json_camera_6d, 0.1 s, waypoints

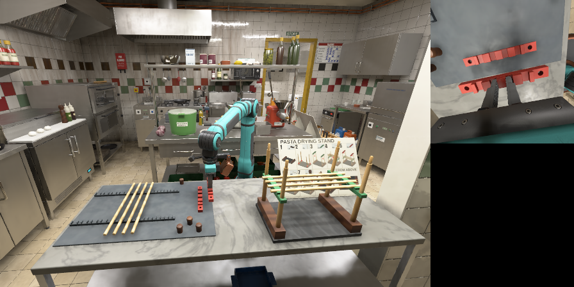R -25 197 928, 0 94 34, -9 -34 94, 17. Base. Camera 589, 0 -94 -34
{"arm": {"position": [-0.025, 0.197, 0.928], "rotation": [-0.996, 0.029, -0.080, -0.085, -0.341, 0.936], "gripper": 0.017}, "base": [0.000, 0.000, 0.000]}

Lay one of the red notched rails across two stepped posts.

{"arm": {"position": [0.031, 0.103, 0.875], "rotation": [-0.995, 0.034, -0.092, -0.098, -0.344, 0.934], "gripper": 0.009}, "base": [0.001, -0.001, 0.000]}
